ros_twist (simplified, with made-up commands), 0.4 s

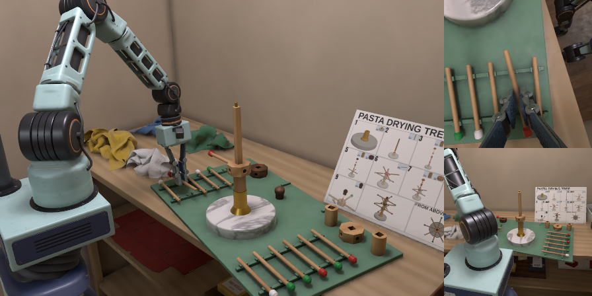R 436 202 65, 1 -14 -99, -100 -5 0, 8. Base. Camera -174 -966 700, 51 77 -38, 82 -57 -5

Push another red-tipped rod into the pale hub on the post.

twist: {linear: {x: -0.102, y: -0.192, z: 0.142}, angular: {x: 0.00, y: 0.00, z: 1.38}}
gripper: {position: 0.000}
cmd_vel: {linear: {x: 0.000, y: 0.000}, angular: {z: 0.000}}
